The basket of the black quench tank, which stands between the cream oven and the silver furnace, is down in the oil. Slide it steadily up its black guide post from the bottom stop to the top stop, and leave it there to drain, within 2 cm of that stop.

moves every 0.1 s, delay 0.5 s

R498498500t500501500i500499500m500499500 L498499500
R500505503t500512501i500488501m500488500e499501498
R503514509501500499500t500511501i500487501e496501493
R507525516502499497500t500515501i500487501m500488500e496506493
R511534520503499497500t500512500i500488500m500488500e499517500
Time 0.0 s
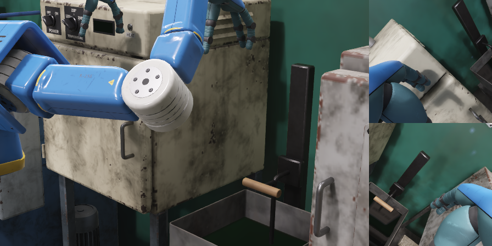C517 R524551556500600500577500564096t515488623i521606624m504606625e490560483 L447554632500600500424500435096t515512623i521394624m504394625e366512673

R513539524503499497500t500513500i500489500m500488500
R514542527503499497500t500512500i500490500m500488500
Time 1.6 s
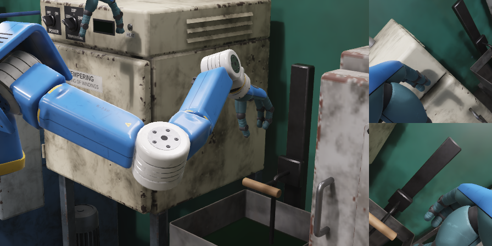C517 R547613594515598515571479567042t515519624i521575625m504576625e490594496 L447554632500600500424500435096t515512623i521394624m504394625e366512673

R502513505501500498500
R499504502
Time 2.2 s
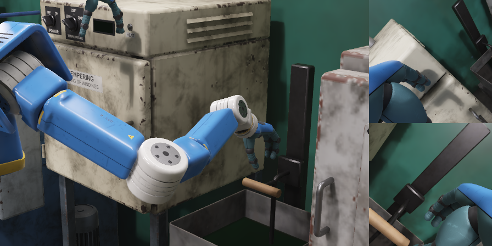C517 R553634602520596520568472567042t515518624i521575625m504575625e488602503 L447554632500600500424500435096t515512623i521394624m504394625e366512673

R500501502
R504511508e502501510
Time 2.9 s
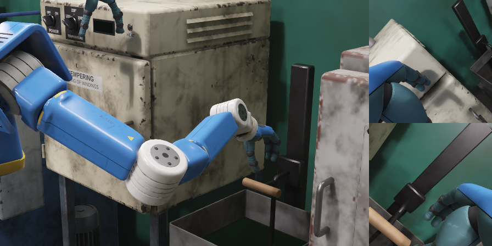C517 R554636604521596520568471567042t515518624i521575625m504575625e488603504 L447554631500600500424500435096t515512623i521394624m504394625e366512673

R505524506t500508499i500495499m500497499
R502515503t500501500i500499500m500499500e500502511
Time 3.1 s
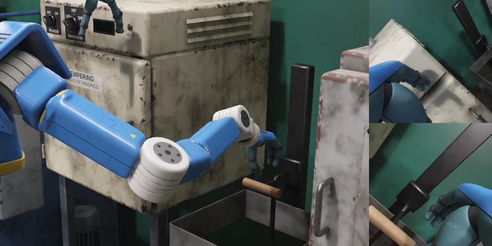C517 R557643607520596520568472567042t515518624i521575625m504575625e489603509 L447554631500600500424500435096t515512623i521394624m504394625e366512673

R500506501t501510498i500494499m500496499e502499506
R499500500t500500501i500501500m500500501
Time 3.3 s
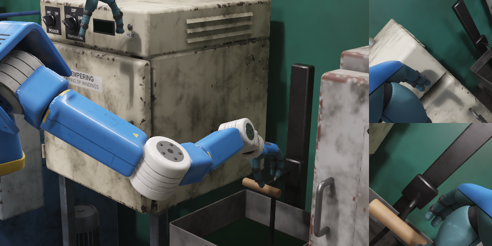C517 R559653610519596520568472567042t515518624i521575625m504575625e489604514 L447554632500600500424500435096t515512623i521394624m504394625e366512673

Rt500499500i500500501m500499500
Rt499501501i500497501m500496501
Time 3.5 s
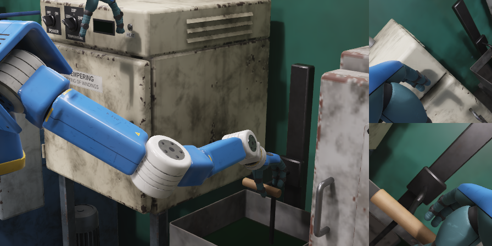C517 R561659612520596520569472567040t515520624i521574625m504575625e489605517 L447554632500600500424500435096t515512623i521394624m504394625e366512673

Rt500504500i500496500m500495500
Ri500494500m500495500
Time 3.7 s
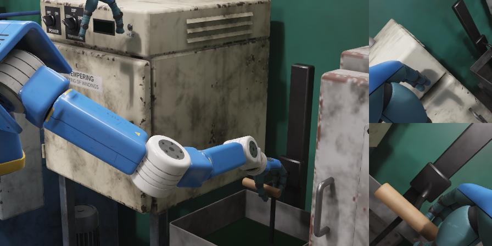C517 R561661612520596520568472567035t515523624i521572625m504573625e489605518 L447554632500600500424500435096t515512623i521394624m504394625e366512673

Rt500505500i500494500m500494500
Rt500504500m500495500
